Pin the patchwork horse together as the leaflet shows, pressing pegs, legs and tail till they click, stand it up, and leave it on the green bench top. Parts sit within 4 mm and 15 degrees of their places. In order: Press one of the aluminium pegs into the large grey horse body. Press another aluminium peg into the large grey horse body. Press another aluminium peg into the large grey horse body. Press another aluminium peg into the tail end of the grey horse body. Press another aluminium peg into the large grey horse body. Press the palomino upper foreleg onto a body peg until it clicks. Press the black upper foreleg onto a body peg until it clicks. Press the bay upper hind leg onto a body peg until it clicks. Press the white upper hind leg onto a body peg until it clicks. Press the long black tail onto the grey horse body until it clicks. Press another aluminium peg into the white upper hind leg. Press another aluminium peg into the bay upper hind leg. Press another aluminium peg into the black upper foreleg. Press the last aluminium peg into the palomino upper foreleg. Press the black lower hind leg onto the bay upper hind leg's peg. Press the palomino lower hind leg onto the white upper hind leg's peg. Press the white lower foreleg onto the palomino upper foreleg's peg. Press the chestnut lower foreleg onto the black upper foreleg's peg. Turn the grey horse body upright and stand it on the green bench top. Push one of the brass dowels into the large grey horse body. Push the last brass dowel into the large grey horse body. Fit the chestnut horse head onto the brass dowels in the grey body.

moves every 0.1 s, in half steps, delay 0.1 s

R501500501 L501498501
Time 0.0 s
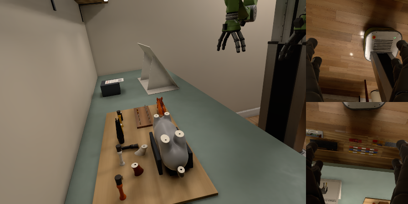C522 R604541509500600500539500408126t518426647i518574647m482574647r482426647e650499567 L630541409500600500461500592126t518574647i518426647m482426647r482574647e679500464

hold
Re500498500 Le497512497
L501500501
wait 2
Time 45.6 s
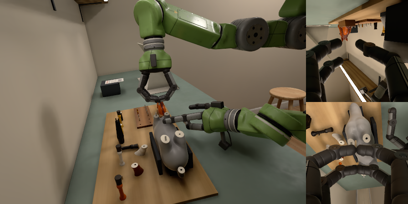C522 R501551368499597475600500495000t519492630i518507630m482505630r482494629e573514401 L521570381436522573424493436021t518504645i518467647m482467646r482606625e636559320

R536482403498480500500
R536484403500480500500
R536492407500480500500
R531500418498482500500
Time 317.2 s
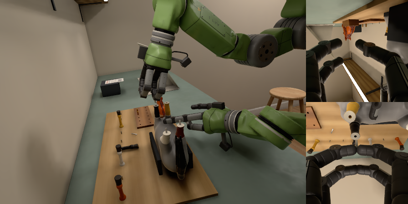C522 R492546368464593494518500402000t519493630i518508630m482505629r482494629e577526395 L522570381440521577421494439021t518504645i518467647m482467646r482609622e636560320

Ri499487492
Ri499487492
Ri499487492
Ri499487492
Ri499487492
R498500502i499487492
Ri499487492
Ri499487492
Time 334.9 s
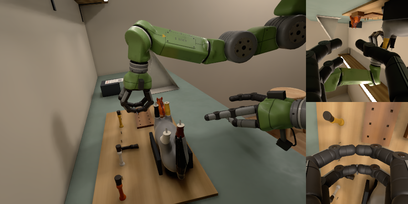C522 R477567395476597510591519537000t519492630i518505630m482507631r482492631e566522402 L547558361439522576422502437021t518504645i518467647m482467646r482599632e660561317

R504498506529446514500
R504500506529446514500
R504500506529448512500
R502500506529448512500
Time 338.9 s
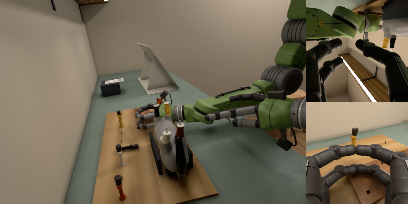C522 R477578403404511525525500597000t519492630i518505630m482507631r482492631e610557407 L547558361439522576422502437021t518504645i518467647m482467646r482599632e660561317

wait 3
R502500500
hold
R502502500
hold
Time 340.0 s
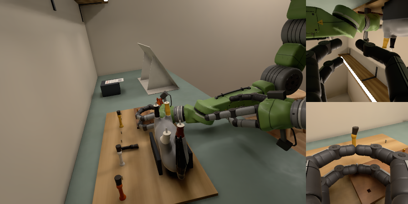C522 R477578403404511525525500597000t519492630i518505630m482507631r482492631e610557407 L547558361439522576422502437021t518504645i518467647m482467646r482599632e660561317

R502500500
hold
R502502500
hold
hold
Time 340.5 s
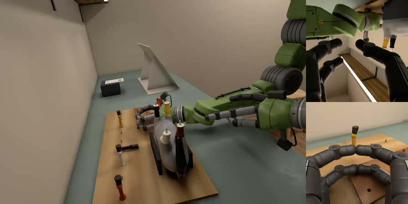C522 R477579403404511525525500597000t519492630i518505630m482507631r482492631e610557407 L547558361439522576422502437021t518504645i518467647m482467646r482599632e660561317

R502500500
Rt500499500i500501500m500500499r500500499
Rt500496500i500507500m500505499r500496499
Rt500493501i500510501m500508500r500493500
Rm500509501r500493501
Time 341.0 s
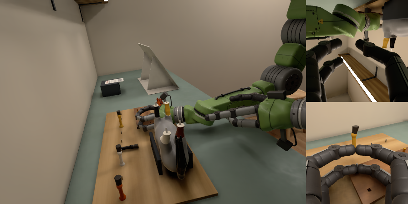C522 R477579402404511525525500597000t519490630i518506630m482508630r482492630e610557407 L547558361439522576422502437021t518504645i518467647m482467646r482599632e660561317

Rm500508501r500495501
Ri500503500
Rm500504500
Rm500503500
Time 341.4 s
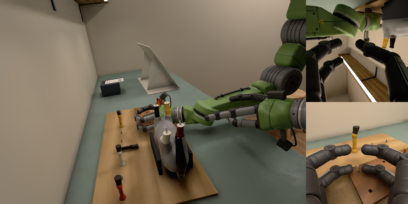C522 R476579402404511525525500597015t519484631i518515631m482516631r482485631e610557407 L547558361439522576422502437021t518504645i518467647m482467646r482599632e660561317

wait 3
R506498502
Rm500501501
hold
Rm500500501
hold
Rm500499500
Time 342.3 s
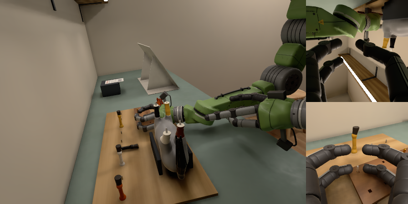C522 R476579402404511525525500597015t519484631i518516631m482517631r482485631e610557407 L547558361439522576422502437021t518504645i518467647m482467646r482599632e660561317

R504492500
R504484500
R502474500
R500468502500500498500
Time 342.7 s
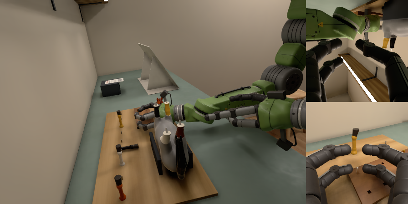C522 R477576402404511525525500597015t519484631i518516631m482516631r482485631e610556408 L547558361439522576422502437021t518504645i518467647m482467646r482599632e660561317

R500470506495502486500
R499474510492504473500
R495476514487506459500
R493478515484506447500
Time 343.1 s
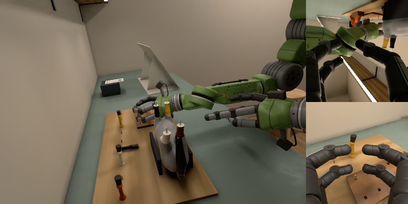C522 R476572404407525526527500596015t519484631i518516631m482516631r482485631e610553407 L547558361439522576422502437021t518504645i518467647m482467646r482599632e660561317

R493480515483506442500
R493482513481506442500
R493482511476512448500
R495484510473520456500
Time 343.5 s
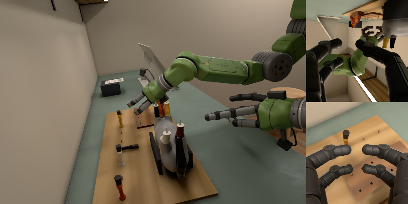C522 R475569407426563524533502594015t519484631i518516631m482516631r482485631e598543406 L547558361439522576422502437021t518504645i518467647m482467646r482599632e660561317

R498490506473530466500
R500492502470540474500
R500494500469548482500
R500496500469552485500
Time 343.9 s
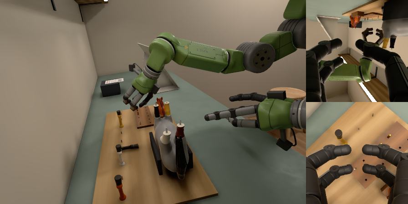C522 R474567408449583523556511582015t519484631i518516631m482516631r482485631e583533405 L547558361439522576422502437021t518504645i518467647m482467646r482599632e660561317

R500498498469552487500
R500496498469552489500
R500496500469552487500
R500496500469552487500
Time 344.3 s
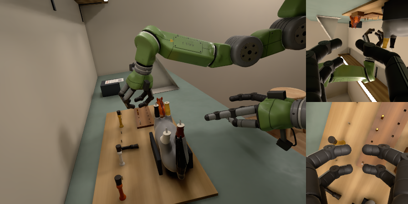C522 R474568408466592519584521550015t519484631i518516631m482516631r482485631e572527405 L547558361439522576422502437021t518504645i518467647m482467646r482599632e660561317

R500498500469552489500
R500498500469552489500
R500496500469550487500
R500496500471548488500
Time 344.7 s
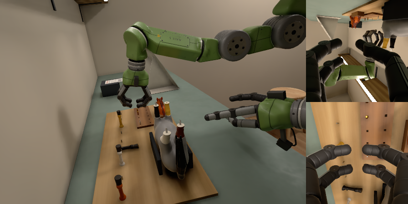C522 R474568408480598508598520509015t519484631i518516631m482516631r482485631e564521407 L547558361439522576422502437021t518504645i518467647m482467646r482599632e660561317

R502498500482530495500
hold
R502498500498500500500
hold
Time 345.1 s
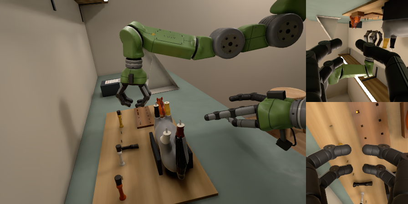C522 R474568408484599500598516489015t519484631i518516631m482516631r482485631e560519409 L547558361439522576422502437021t518504645i518467647m482467646r482599632e660561317

hold
hold
hold
R502498498488522495500
R502498498475544492500
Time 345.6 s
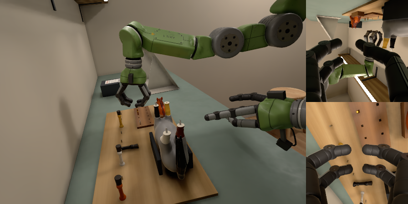C522 R474568408485599499598515487015t519484631i518516631m482516631r482485631e560519409 L547558361439522576422502437021t518504645i518467647m482467646r482599632e660561317

R502498500473552492500
R504500502476554494500
R504504500480556498500
R504506498486558501500
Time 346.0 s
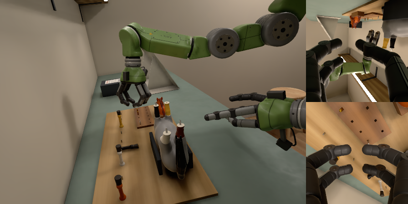C522 R474568407487598486586504449015t519484631i518516631m482516631r482485631e558519413 L547558361439522576422502437021t518504645i518467647m482467646r482599632e660561317

R504508494494560504500
R502508494498562506500
R504512494500562506500
R504512496500562506500 L500500500
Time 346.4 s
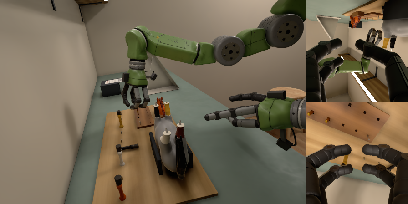C522 R474570407478597489554503416015t519484631i518516631m482516631r482485631e563526412 L547558361439522576422502437021t518504645i518467647m482467646r482599632e660561317

R502512496500560506500 L493500507
R502510496499560508500 L485502517
R502510494499562508500 L476504526
R502512494498562506500 L467506534498500500500
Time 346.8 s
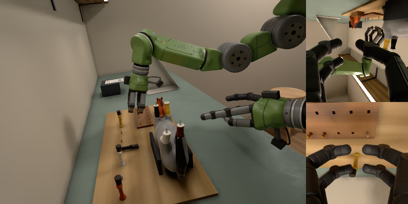C522 R474573406470596500512504401015t519484631i518516631m482516631r482485631e567532409 L544558364439522576422502437021t518504645i518467647m482467646r482599632e658561317

R502510496498562506500 L456508543
R502510496500562506500 L448508550498500502500
R502510494500562506500 L442510548
R500510496500560506500 L441512537
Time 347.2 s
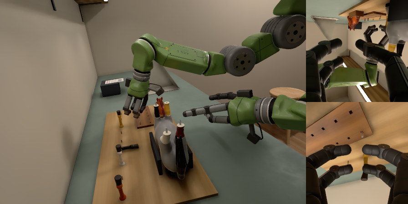C522 R474576406470594514466503406015t519484631i518516631m482516631r482485631e568534406 L534560374439523576422501437021t518504645i518467647m482467646r482599632e649561317

R500512496500550506500 L446512524
R502516496500536504500 L459510513
R502520498500518502500 L473512506
R504522498500506502500 L488512503
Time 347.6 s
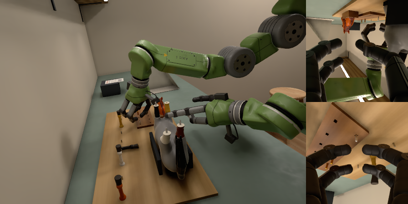C522 R474579405472593523437500422015t519484631i518516631m482516631r482485631e567534403 L523563379439523576422501438021t518504645i518467647m482467646r482599632e637560319

R504520500 L498510500
R502510500 L502508498
hold
R504500498
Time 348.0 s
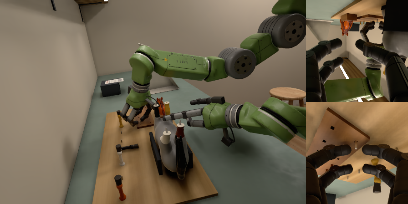C522 R474583406472593523437500423015t519484631i518516631m482516631r482485631e567536402 L522566379439523576422501437021t518504645i518467647m482467646r482599632e636560319

hold
hold
Rt499503500i500497500m500496500r500503500
R502500500t499505500i500495500m500494500r500505500
Ri500495500r500505500
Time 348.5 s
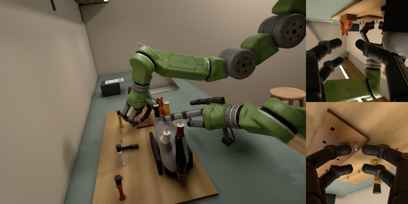C522 R474583405472593523437500423011t518487631i518514631m482514631r482487631e567536402 L522566379439523576422501437021t518504645i518467647m482467646r482599632e636560319

Rt500504500i500495500m500494500r500505500
Rt500504500i500495500m500494500r500505500
Ri500495500m500494500r500505500
Rt500504499i500495499m500495499r500505499
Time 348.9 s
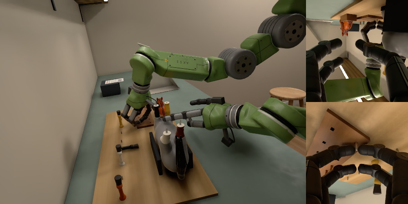C522 R474583405472593523437500423002t518491631i518509631m482508631r482492631e567536403 L522566379439523576422501437021t518504645i518467647m482467646r482599632e636560319

Rt500501498i500496497m500497497r500503498
Rt500504496i500492494m500492494r500508494
Rt500507494i500487491m500487491r500512491
Rt500508494i500487492m500487491r500513491
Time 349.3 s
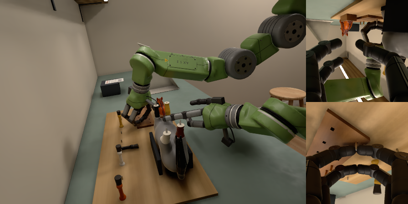C522 R474583405472593523437500423000t518492630i518507630m482506630r482494630e567536403 L522566379439523576422501437021t518504645i518467647m482467646r482599632e636560319

R504496498t500507496i500489494m500489493r500511494
R504492498m500489493
R502488500
R502480500
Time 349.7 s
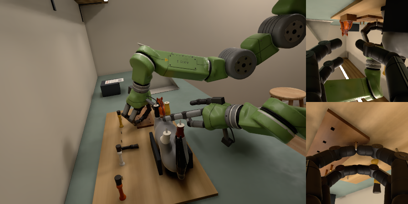C522 R474583405472593523437500423000t518492630i518507630m482505630r482494629e567536402 L521566379439523576422501437021t518504645i518467647m482467646r482599632e636560319

R502472498t501504497i500493496m500493496r500507496
R502470498t501503498i500495497m500494497r500505497
R502474498
R502484500t500504498
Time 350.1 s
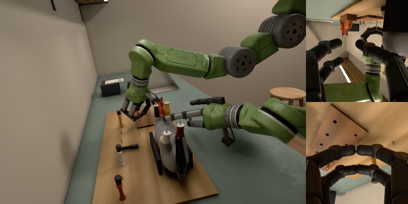C522 R474577405472593523437500423000t519492630i518507630m482505630r482494629e567534402 L522566379439523576422501437021t518504645i518467647m482467646r482599632e636560319

R502492500r500506497
hold
hold
R502480498 L502506498500498502500
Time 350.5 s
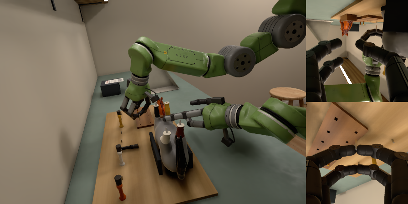C522 R474576405472593523437500423000t519492630i518507630m482505630r482494630e566534402 L522566379439523576422501437021t518504645i518467647m482467646r482599632e636560319

R504460498 L502514498
R508442495 L504518500500500502500
R513434487 L504520500r500508492
R529434468i500493497m500493496r500507497 L504526500
